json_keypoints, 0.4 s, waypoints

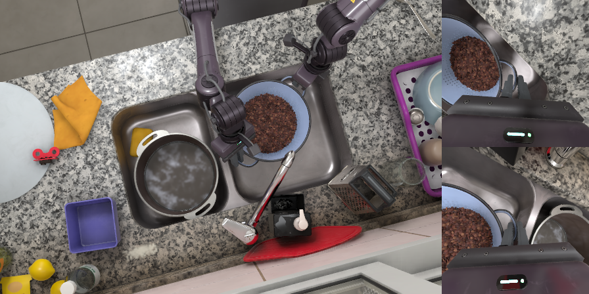R 693 -247 148, 49 1 -87, 44 -87 23, 8. L 523 -29 149, 7 -20 -98, -61 77 -21, 10. Camera 777 -325 1449, -10 3 -99, 25 97 1
{"right": {"points": [634.0, -248.3, 252.8, 686.5, -234.9, 144.8, 698.6, -259.1, 151.3]}, "left": {"points": [514.6, -4.3, 266.5, 514.5, -17.3, 146.3, 532.5, -40.0, 152.4]}}

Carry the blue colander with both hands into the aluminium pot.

{"right": {"points": [636.8, -335.0, 358.2, 696.2, -331.6, 253.5, 705.8, -347.8, 260.4]}, "left": {"points": [477.9, -76.2, 357.1, 513.9, -126.0, 253.5, 525.3, -138.2, 265.4]}}
